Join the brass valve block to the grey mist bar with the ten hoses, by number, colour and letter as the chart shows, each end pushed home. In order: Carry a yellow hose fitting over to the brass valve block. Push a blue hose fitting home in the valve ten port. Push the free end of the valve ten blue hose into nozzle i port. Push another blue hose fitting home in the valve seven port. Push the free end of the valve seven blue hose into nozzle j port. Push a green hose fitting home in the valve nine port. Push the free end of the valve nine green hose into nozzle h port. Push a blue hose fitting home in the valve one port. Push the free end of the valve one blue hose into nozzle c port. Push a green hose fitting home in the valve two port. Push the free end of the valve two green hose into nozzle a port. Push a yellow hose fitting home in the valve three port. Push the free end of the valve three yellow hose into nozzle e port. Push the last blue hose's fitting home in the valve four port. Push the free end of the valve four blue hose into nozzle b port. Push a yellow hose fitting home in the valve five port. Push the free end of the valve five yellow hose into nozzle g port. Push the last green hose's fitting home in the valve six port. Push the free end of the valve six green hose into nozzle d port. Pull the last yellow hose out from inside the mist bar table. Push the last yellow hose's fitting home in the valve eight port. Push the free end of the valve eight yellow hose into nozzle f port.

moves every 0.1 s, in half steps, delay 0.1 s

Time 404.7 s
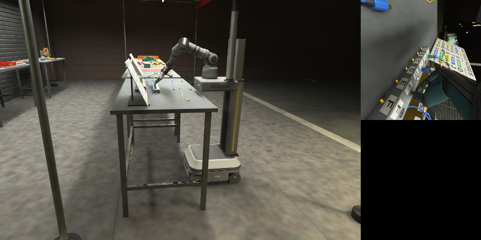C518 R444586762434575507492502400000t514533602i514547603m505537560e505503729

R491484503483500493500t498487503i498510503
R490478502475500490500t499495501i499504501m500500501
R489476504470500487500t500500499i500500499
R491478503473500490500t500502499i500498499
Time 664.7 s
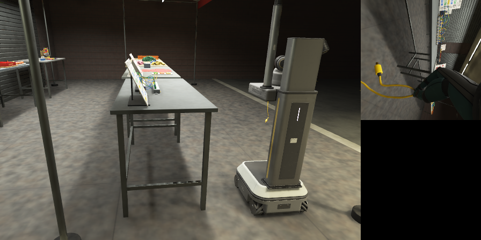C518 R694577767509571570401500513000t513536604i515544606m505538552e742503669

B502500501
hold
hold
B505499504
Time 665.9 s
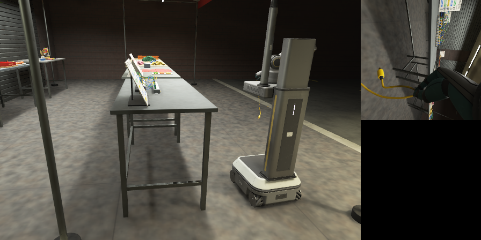C518 R680577795501571571400500501000t513536604i515544606m505538552e739503707

B521497514
B508497507
B503495507
B505491514
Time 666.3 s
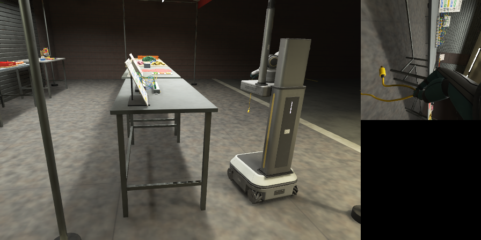C518 R672577808496571571400500495000t513536604i515544606m505538552e737503720

B510486522
B514481530
B517477537
B520473544
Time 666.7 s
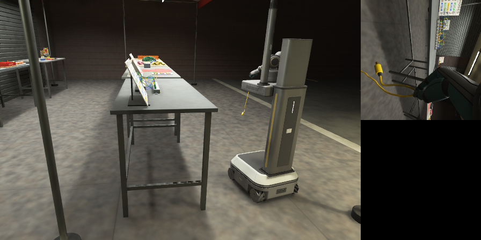C518 R670576811492570571401500489000t513536604i515544606m505538552e739503728

B523469551
B526465557
B530461563
B533458569
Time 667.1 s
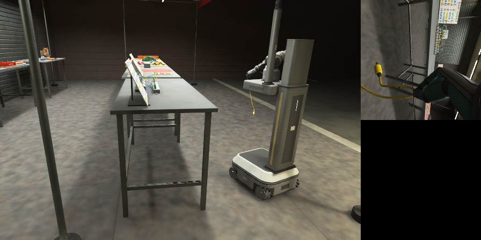C518 R663576821483570569403500475000t513536604i515544606m505538552e743503748

B535455574
B537453578
B539451581
B541449585
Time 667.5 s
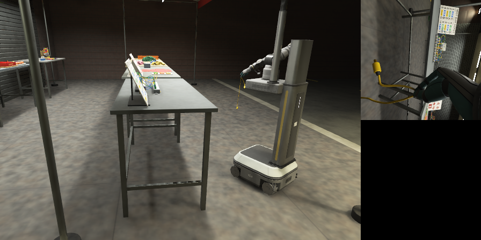C518 R651576833469570564410500456000t513536604i515544606m505538552e744503778

B542448588
B543447590
B544446590
B544445591
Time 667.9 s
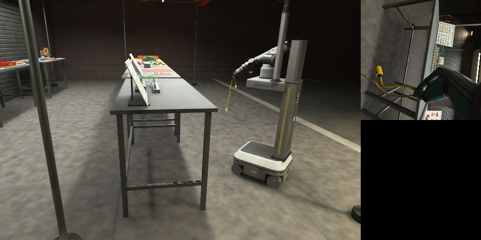C518 R635576844456571556421500438000t513536604i515544606m505538552e737503814

B544446591
B544446590
B543447589
B542448587
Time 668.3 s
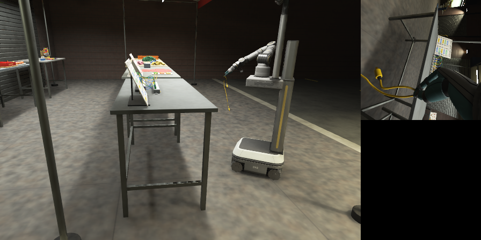C518 R615576851444571543439500420000t513536604i515544606m505538552e720503848

B540450584
B538452580
B536454576
B534457572
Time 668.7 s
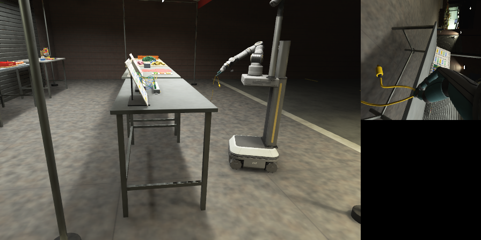C518 R591576853434571526463500407000t513536604i515544606m505538552e697503875

B532459567
B529463561
B526466555
B522471549
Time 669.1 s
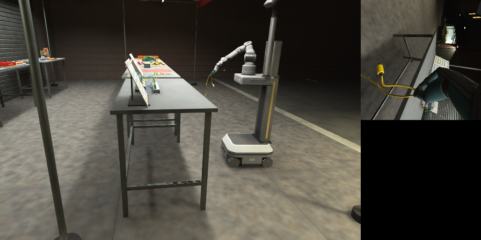C518 R575577851430571513481500402000t513536604i515544606m505538552e675503893

B519474542
B516479534
B512483527
B508488520
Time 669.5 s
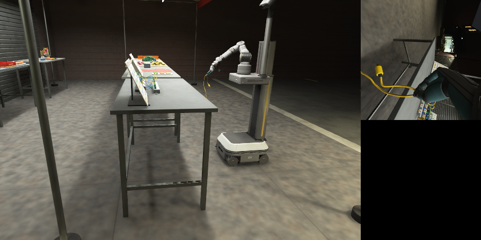C518 R564577848429571505493500400000t513536604i515544606m505538552e659503901

B505492512
hold
hold
hold
